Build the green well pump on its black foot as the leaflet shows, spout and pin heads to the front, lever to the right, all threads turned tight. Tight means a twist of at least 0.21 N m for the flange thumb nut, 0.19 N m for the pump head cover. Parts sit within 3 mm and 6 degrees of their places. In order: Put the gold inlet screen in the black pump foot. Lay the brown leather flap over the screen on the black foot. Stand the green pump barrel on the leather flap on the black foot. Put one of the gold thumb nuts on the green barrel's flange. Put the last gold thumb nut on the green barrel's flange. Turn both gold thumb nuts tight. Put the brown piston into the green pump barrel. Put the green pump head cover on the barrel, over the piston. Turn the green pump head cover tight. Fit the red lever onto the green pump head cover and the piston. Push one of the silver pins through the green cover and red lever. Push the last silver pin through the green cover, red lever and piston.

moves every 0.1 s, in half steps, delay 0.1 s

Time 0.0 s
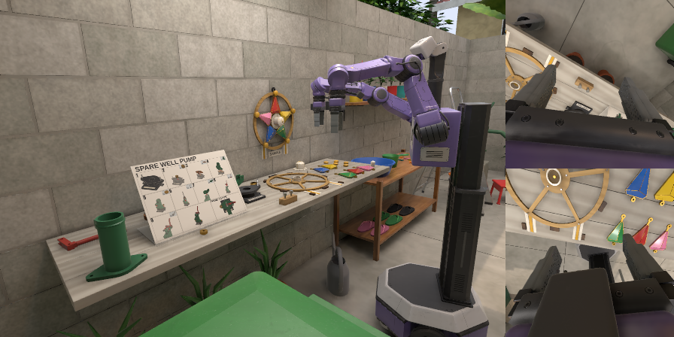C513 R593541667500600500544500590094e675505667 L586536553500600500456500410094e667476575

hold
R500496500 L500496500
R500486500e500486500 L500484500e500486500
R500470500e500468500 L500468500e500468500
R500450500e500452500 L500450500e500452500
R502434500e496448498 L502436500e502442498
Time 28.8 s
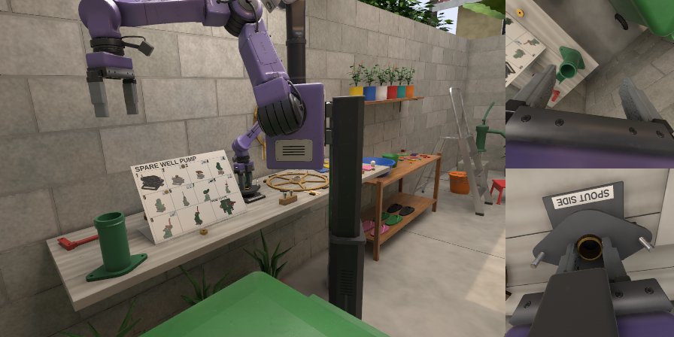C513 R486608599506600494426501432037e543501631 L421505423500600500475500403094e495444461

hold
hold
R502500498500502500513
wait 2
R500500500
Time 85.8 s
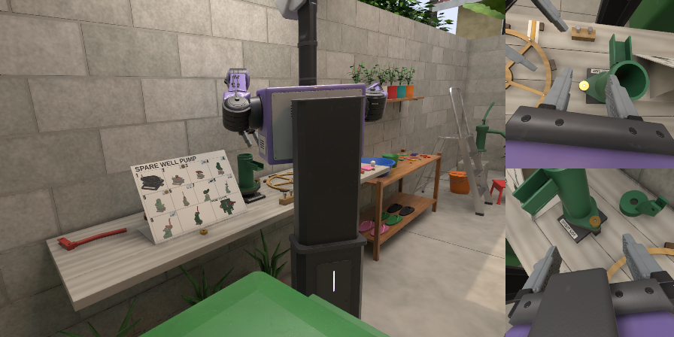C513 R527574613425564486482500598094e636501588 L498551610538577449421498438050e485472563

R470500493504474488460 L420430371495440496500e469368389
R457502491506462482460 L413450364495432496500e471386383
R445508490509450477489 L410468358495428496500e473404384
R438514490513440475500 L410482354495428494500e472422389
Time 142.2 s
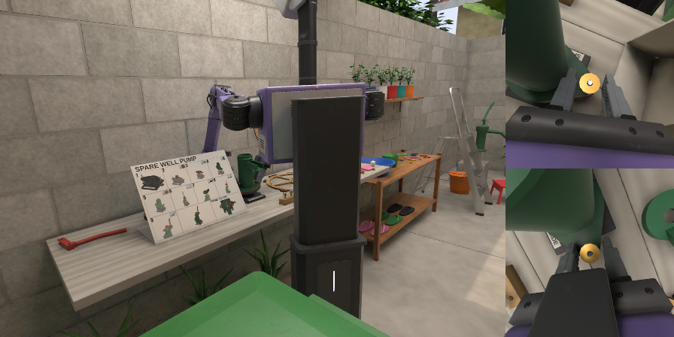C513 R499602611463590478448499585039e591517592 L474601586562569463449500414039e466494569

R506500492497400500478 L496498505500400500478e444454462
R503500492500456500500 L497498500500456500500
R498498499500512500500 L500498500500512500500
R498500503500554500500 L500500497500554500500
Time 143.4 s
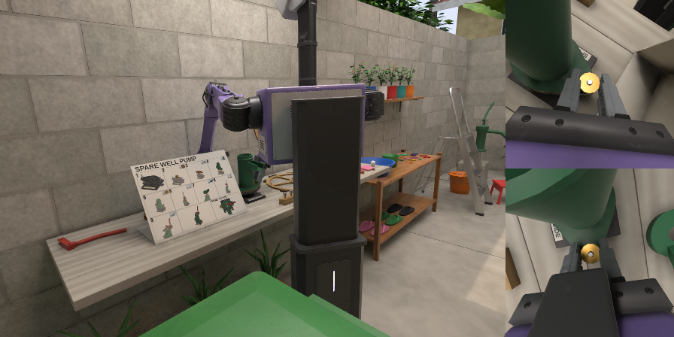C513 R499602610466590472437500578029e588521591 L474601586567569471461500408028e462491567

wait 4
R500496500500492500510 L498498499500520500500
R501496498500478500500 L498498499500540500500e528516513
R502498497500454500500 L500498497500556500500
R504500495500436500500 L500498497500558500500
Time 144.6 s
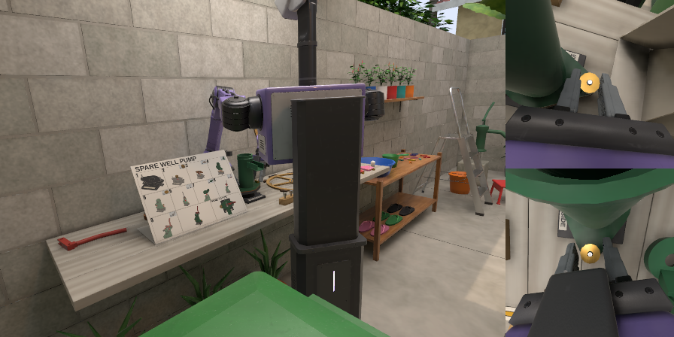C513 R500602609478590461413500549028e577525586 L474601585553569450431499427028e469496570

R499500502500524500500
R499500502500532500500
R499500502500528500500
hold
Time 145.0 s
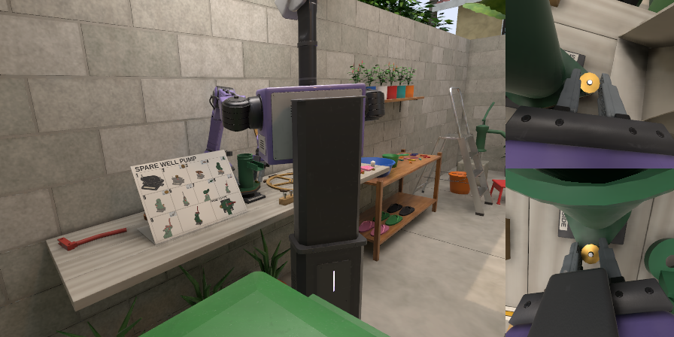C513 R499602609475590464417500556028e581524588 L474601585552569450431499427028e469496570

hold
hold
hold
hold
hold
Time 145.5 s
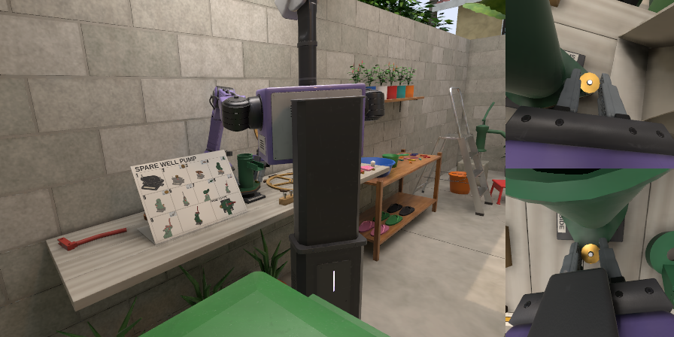C513 R499602609473590465420500560028e582524589 L474601585553569450431499427028e469496570

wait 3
L500498500500480500511
L502498501501454498500e474480488
L503498502501416498500
L502498504501388498500
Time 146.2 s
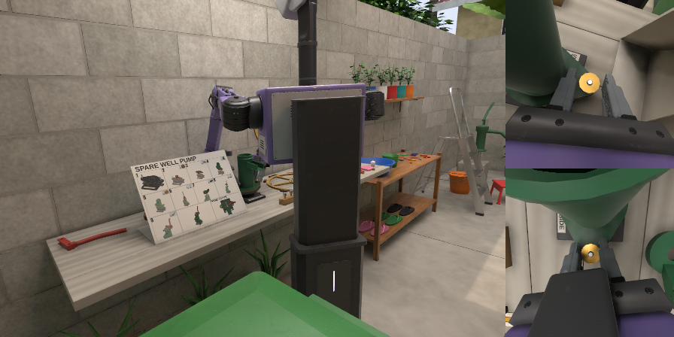C513 R499602609473590465420500560028e582523589 L474601586559569457441500419039e466493568

L499500504500388500500e435450460
L498500503500408500478
L499500502499460502500
L500500500500510500500
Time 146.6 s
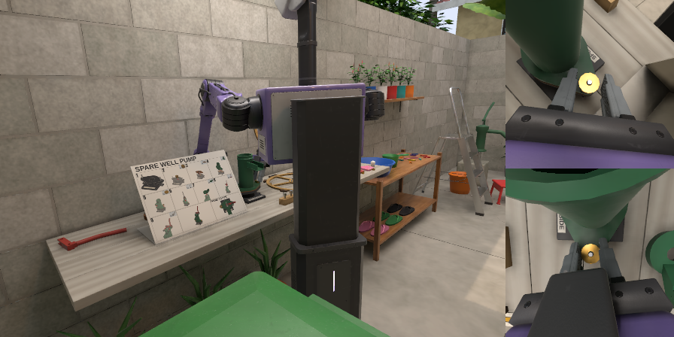C513 R499602609473590465420500560028e582524589 L474601586573568496493500400029e457487563

L500500497500546500500
L500498497500558500500
L500498497500546500500
hold
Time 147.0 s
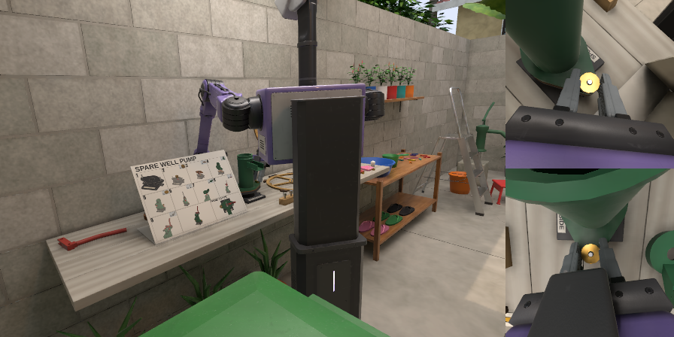C513 R499602609473590465420500560028e582523589 L474601586570568481474500403029e460490566

hold
hold
hold
L501498498500520500500e520508510
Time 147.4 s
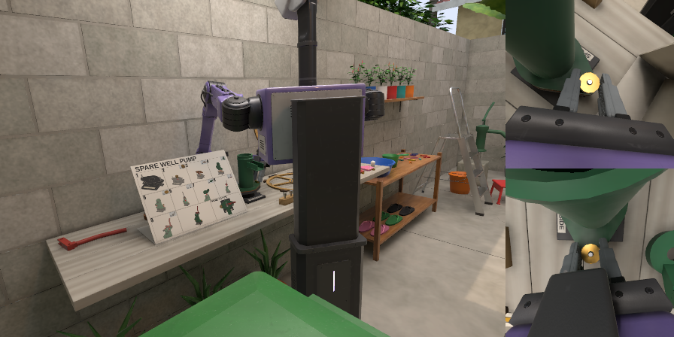C513 R499602609473590465420500560028e582523589 L474601586569569476467500406029e461490566

L500498497500540500500
L500498497500556500500
L500498497500558500500
L500498497500544500500
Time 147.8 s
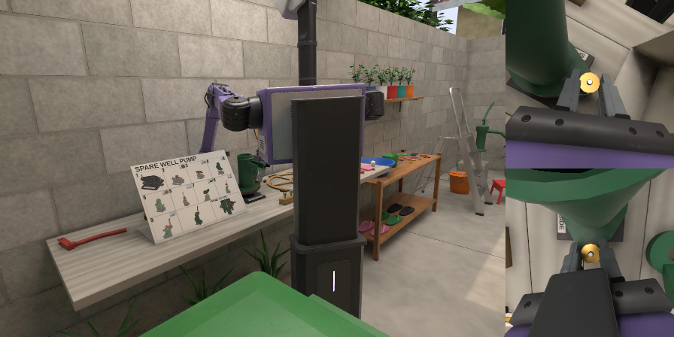C513 R499602609473590465420500560028e582523589 L474601586561569460445500416029e466493568

hold
hold
hold
hold
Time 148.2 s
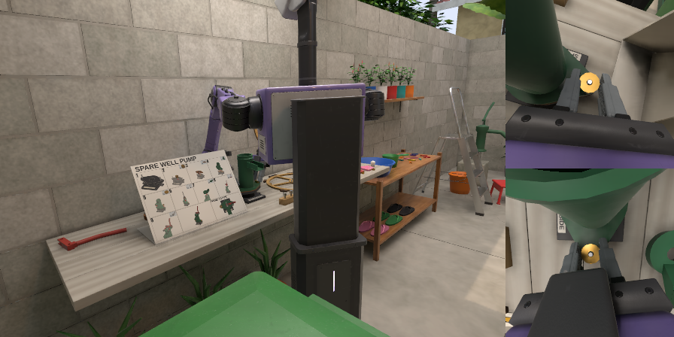C513 R499602609473590465420500560028e582523589 L474601586556569454437500423029e468495569

L500498500500484500510
L502498501500462500500
L502500504500422500500e455468477
L501500506500394500500
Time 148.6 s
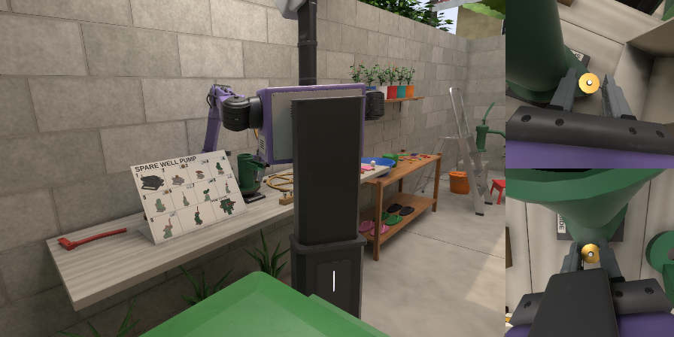C513 R499602609473590465420500560028e582523589 L474601586563569464450500413039e464493568

L499500504500394500500
L498500503500416500478
L499500502500460500500
L500500500500502500500
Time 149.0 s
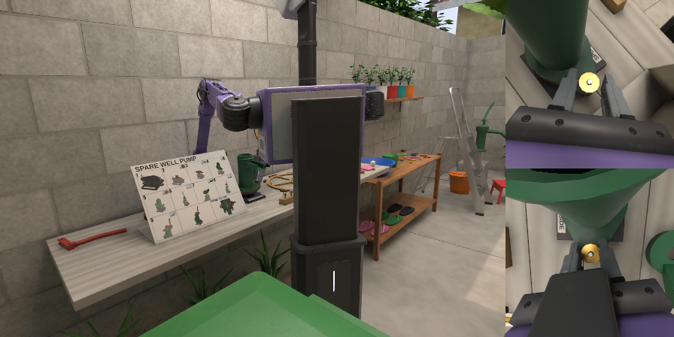C513 R499602609473590465420500560028e582524589 L474601586573568498497500400028e456486563

L501500498500550500500e534522522
L501498496500580500500
L501498496500584500500
L500498497500568500500
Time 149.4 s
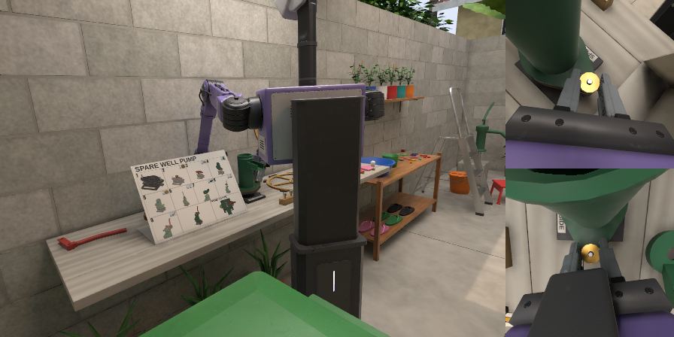C513 R499602609473590465420500560028e582523589 L474601586569569475466500406028e461491566

L500498497500542500500
hold
hold
hold
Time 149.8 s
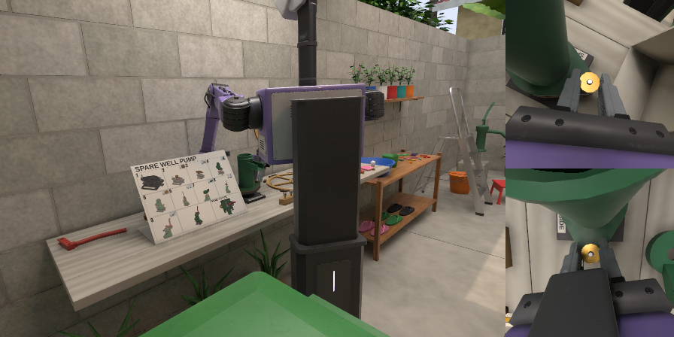C513 R499602609473590465420500560028e582524589 L474601586563569464450500413028e464493568

hold
L501498498500518500500
L500498497500536500500
L500498497500550500500
L500498497500554500500
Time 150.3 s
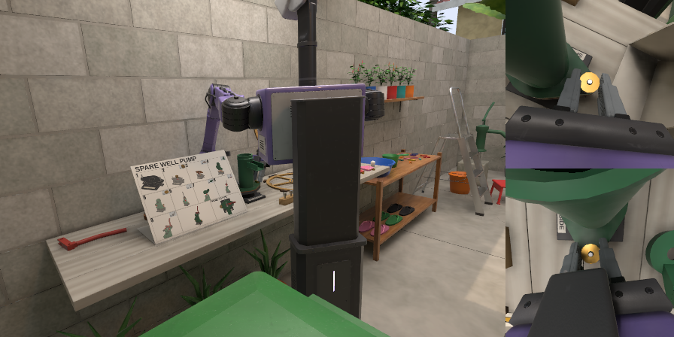C513 R499602609473590465420500560028e582524589 L474601586559569457441500419028e467494569

L500500497500540500500e533516512
hold
hold
hold
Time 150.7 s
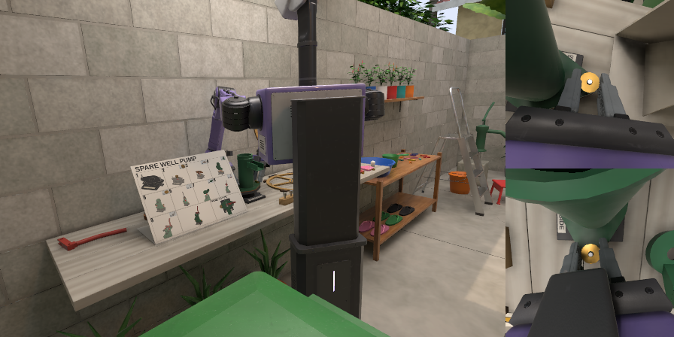C513 R499602609473590465420500560028e582523589 L473601585548569446425500433027e471496570

hold
L501500498500474500512
L503500500500446500500
L503500502500406500500
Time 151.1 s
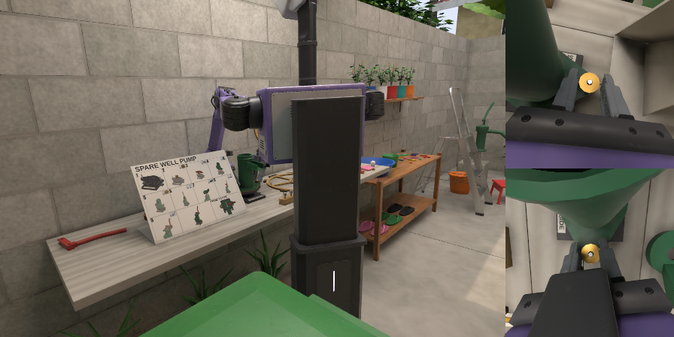C513 R499602609473590465420500560028e582523589 L474601585553569451432500426039e469495570

L501498506500382500500e426448462
L501498506500380500500
L499498504500400500478
L499498502500450500500
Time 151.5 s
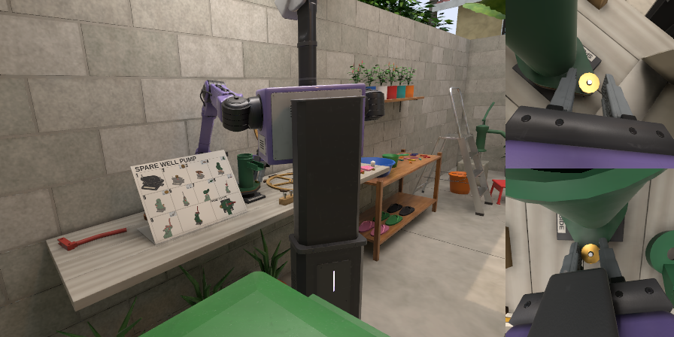C513 R499602609473590465420500560028e582524589 L474601586572569490487500401037e458488564

L500500500500504500500e502506504
L500500497500566500500e539532528
L499500494500606500500
L498500496500610500500
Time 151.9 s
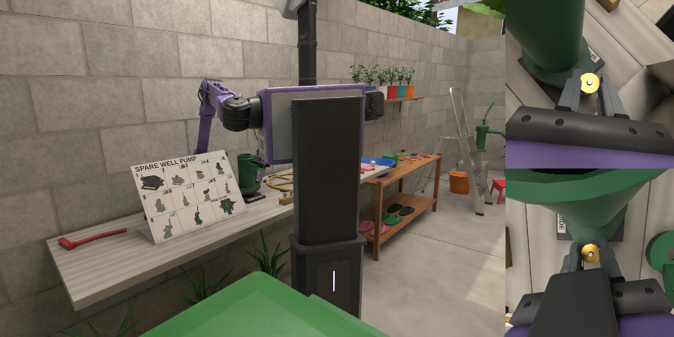C513 R499602609473590465420500560028e582523589 L474601586569569478470500405027e461490566

L498500496500590500500
L500500497500556500500
hold
hold
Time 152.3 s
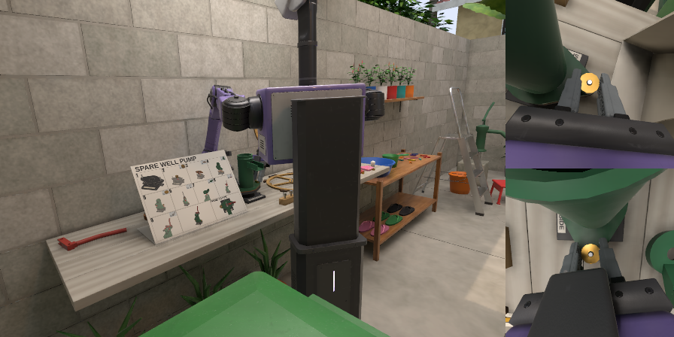C513 R499602609473590465420500560028e582523589 L474601585555569453435500424027e467495569

L500500500500504500500
hold
hold
hold
hold
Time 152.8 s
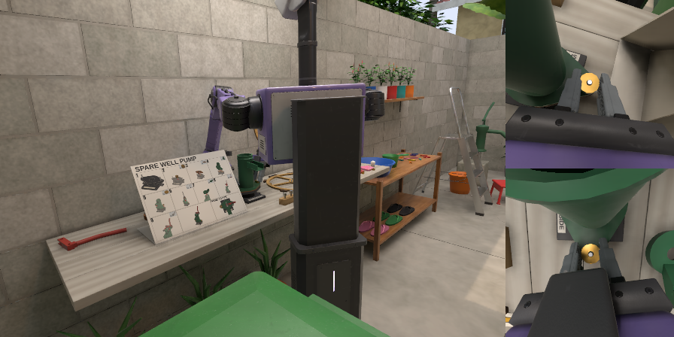C513 R499602609473590465420500560028e582523589 L474601585555569452434500425027e467495569

L500500500500482500512e497494498
L502500501500458500500
L502500501500420500500
L500500503500390500500
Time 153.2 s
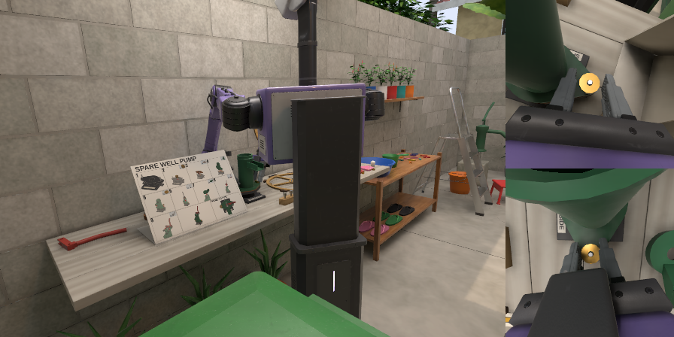C513 R499602609473590465420500560028e582523589 L474601586562569462448500414039e465493568

L499498504500390500500e433450459
L498498503500412500478
L499498502500458500500
L500500500500500500500
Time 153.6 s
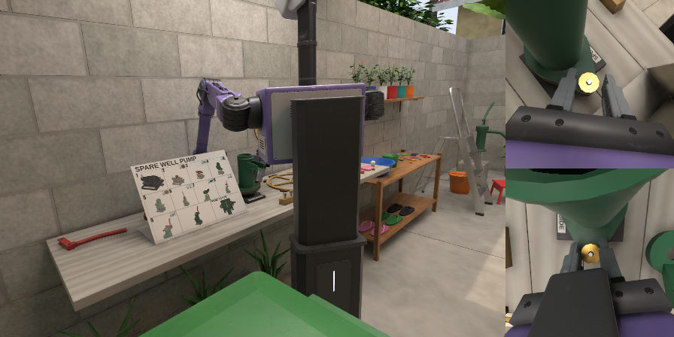C513 R499602609473590465420500560028e582524589 L474601586573569496494500400039e457487563

L501500498500548500500
L501500498500580500500e548538532
L500500497500584500500
L500500497499568502500
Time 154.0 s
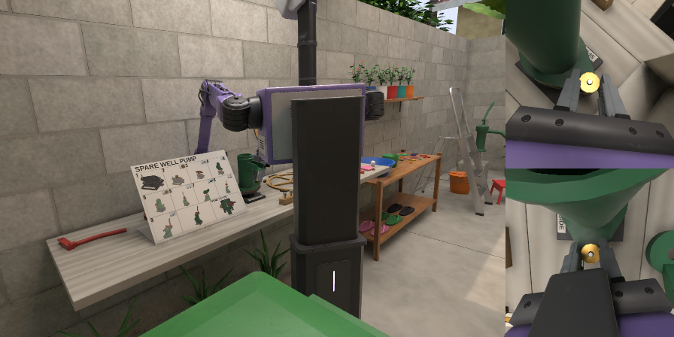C513 R499602609473590465420500560028e582523589 L474601586569568475466500406029e461491566

L501500498500542500500
hold
hold
hold
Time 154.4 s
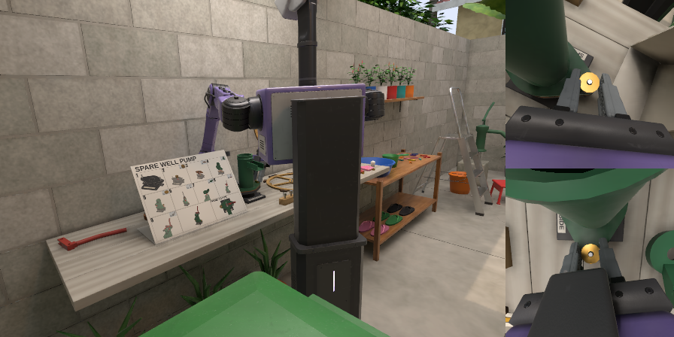C513 R499602609473590465420500560028e582524589 L474601586563569463449500414028e464493568

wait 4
L503502500
hold
hold
L501502498500516500500
L502502497500534500500
L502502497500550500500
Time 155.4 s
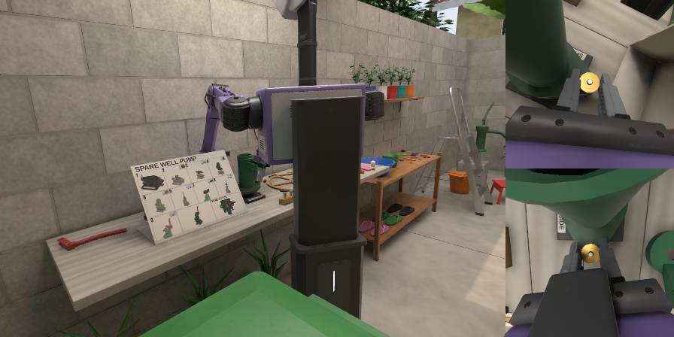C513 R499602609473590465420500560028e582524589 L474601586560569459444500417028e465494568

L502502497500554500500
L501502498500540500500
hold
hold
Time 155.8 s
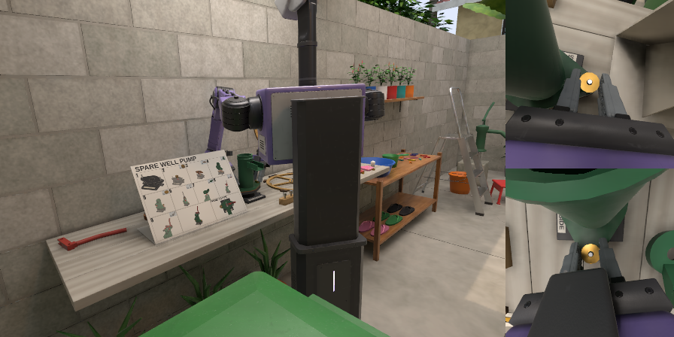C513 R499602609473590465420500560028e582524589 L473601585549569446426500433028e469496570

hold
hold
L503502500500476500510
L504502501500446500500e469480488
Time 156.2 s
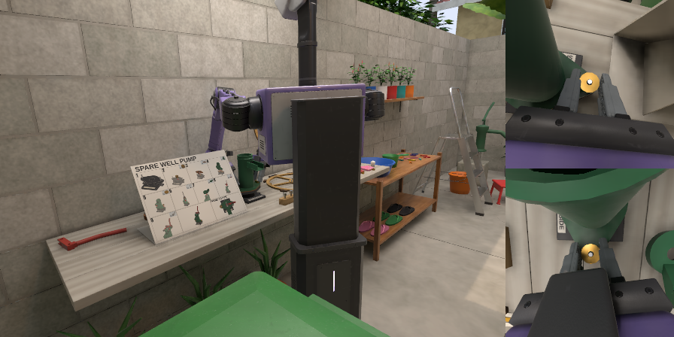C513 R499602609473590465420500560028e582524589 L474601585549569446427500432039e469496570

L503500502500408500500
L501498506502382501500
L499498504500380500500e429446459
L498498503500400500478
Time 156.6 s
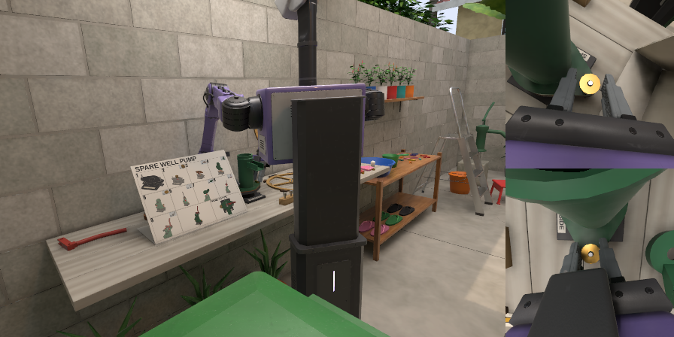C513 R499602609473590465420500560028e582524589 L474601586570569480473500404038e460490565

L499500502500450500500
L500500500500504500500
L500500497500566500500
L499500494500606500500e564546538
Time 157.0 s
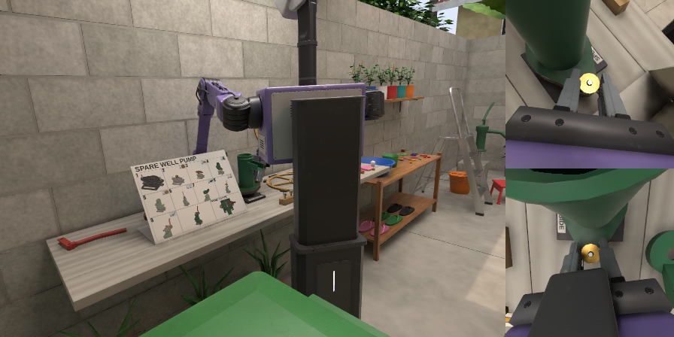C513 R499602609473590465420500560028e582523589 L474601586572568489485500401029e457488564

L499500494500610500500
L500500497500590500500
L500500497500556500500
L500500500
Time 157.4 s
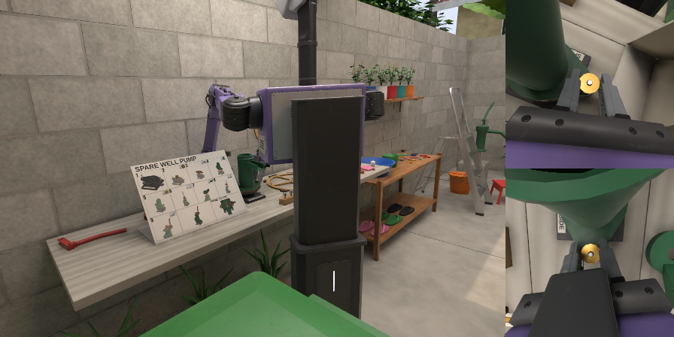C513 R499602609473590465420500560028e582523589 L474601585557568455438500422029e466495569

L500500500500512500500
hold
hold
hold
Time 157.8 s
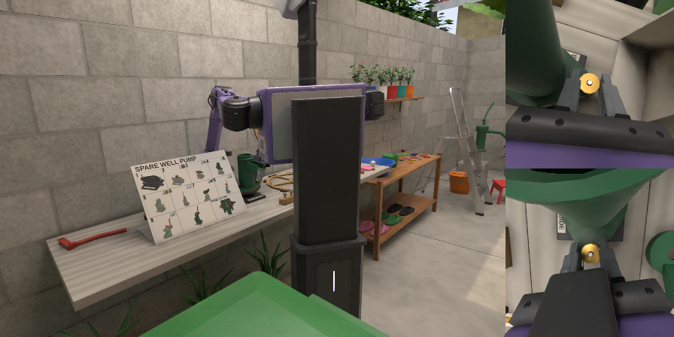C513 R499602609473590465420500560028e582523589 L474601585555568452434500425029e467495569

L502500501500482500510
L502500501500458500500
L502500504500420500500e453466476
L502500504500390500500
L499500504500390500500
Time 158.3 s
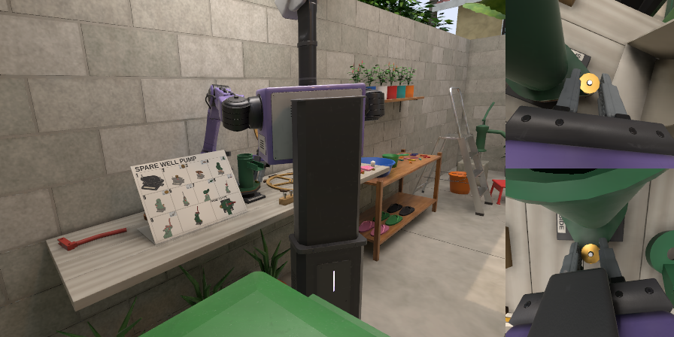C513 R499602609473590465420500560028e582523589 L474601586565568467455500411039e462491567

L498500503500412500478
L499498502500458500500
L500498500500502500500e506498502
L501498498500548500500e534520522
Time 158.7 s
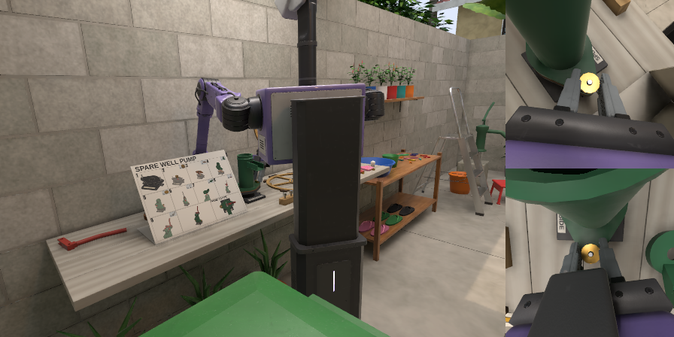C513 R499602609473590465420500560028e582524589 L474601586573568498497500400028e455487562

L501498496500580500500
L501500496500584500500
L500500497500568500500
L501500498500542500500
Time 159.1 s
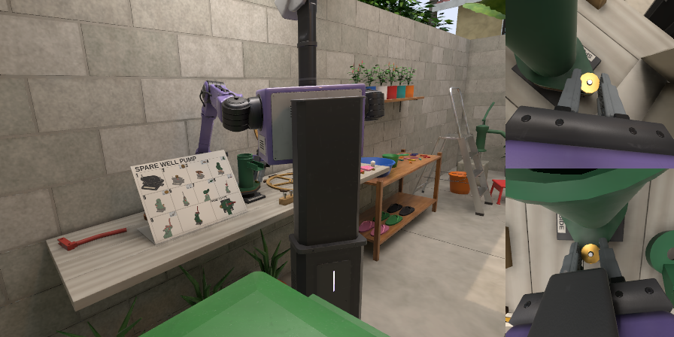C513 R499602609473590465420500560028e582523589 L474601586567568472461500408027e462492567

hold
hold
hold
hold
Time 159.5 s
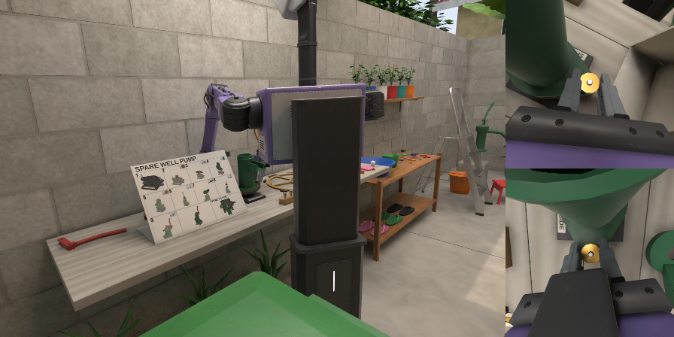C513 R499602609473590465420500560028e582524589 L474601586563568463450500414027e464493568

L501498498500518500500
L501498498500534500500
L500498497500550500500
L501498498500552500500e543520516
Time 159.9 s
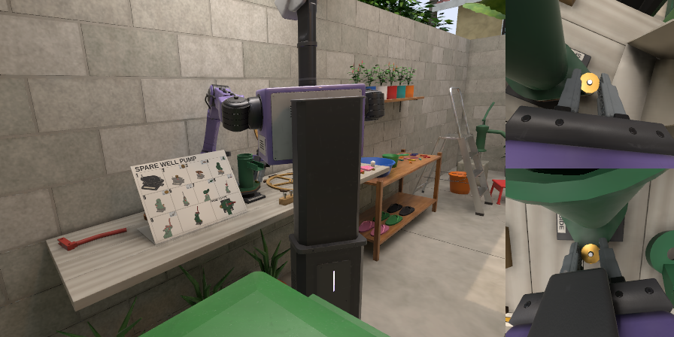C513 R499602609473590465420500560028e582523589 L474601585557569455438500421027e466495569

L501498498500540500500
hold
hold
hold
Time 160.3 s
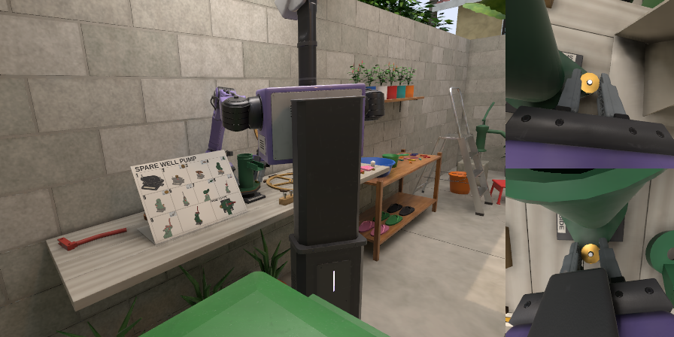C513 R499602609473590465420500560028e582523589 L474601585548569446426500433027e470497570

hold
L503498500500476500512
L503498502500446500500
L505498504500406500500
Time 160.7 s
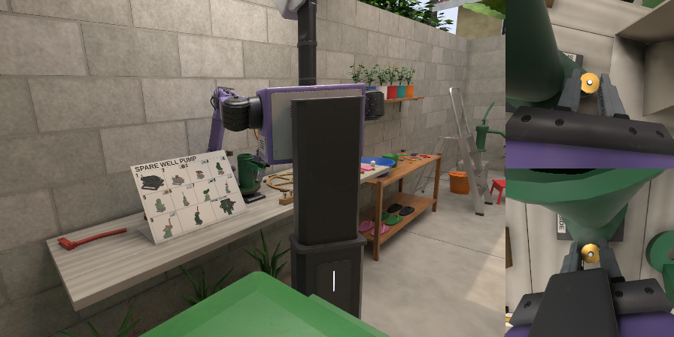C513 R499602609473590465420500560028e582523589 L474601585553569450432500427027e468496570

L504498505501380498500e426448462
L504500505501380498500
L498500503500400500478
L499500502500450500500
